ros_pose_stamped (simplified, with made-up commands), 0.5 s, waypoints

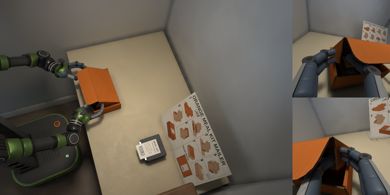R 480 -99 900, 96 23 -15, 21 -97 -15, 0, tips 0 -10 145, 12 4 144, -12 5 145. L 460 126 907, 93 -33 -15, -30 -94 15, 26, tips 0 22 145, 12 -21 146, -12 -22 147. Base. Camera 406 -577 2106, 24 33 -91, 91 -40 10
right_pose: {position: {x: 0.4800, y: -0.0991, z: 0.9003}, orientation: {x: -0.757, y: -0.033, z: -0.640, w: 0.126}}
right_gripper: {position: 0.0000}
right_thumb: {thumb_x: 0.0000, thumb_y: -0.0098, thumb_z: 0.1445}
right_index: {index_x: 0.0115, index_y: 0.0040, index_z: 0.1445}
right_middle: {middle_x: -0.0115, middle_y: 0.0049, middle_z: 0.1447}
left_pose: {position: {x: 0.4597, y: 0.1261, z: 0.9072}, orientation: {x: 0.755, y: -0.070, z: 0.633, w: 0.157}}
left_gripper: {position: 0.0260}
left_thumb: {thumb_x: 0.0000, thumb_y: 0.0218, thumb_z: 0.1454}
left_index: {index_x: 0.0115, index_y: -0.0211, index_z: 0.1463}
left_middle: {middle_x: -0.0115, middle_y: -0.0217, middle_z: 0.1467}
base: {forward: 0.0000, left: 0.0000, turn_left: 0.000}

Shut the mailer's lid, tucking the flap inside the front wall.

right_pose: {position: {x: 0.4801, y: -0.0980, z: 0.8998}, orientation: {x: -0.757, y: -0.034, z: -0.639, w: 0.130}}
right_thumb: {thumb_x: 0.0000, thumb_y: 0.0202, thumb_z: 0.1245}
right_index: {index_x: 0.0115, index_y: -0.0159, index_z: 0.1344}
right_middle: {middle_x: -0.0115, middle_y: -0.0156, middle_z: 0.1344}
left_pose: {position: {x: 0.4847, y: 0.1653, z: 0.9417}, orientation: {x: 0.784, y: -0.220, z: 0.573, w: 0.087}}
left_gripper: {position: 0.0287}
left_thumb: {thumb_x: 0.0000, thumb_y: 0.0240, thumb_z: 0.1454}
left_index: {index_x: 0.0115, index_y: -0.0218, index_z: 0.1465}
left_middle: {middle_x: -0.0115, middle_y: -0.0227, middle_z: 0.1467}
base: {forward: -0.0002, left: 0.0000, turn_left: 0.000}
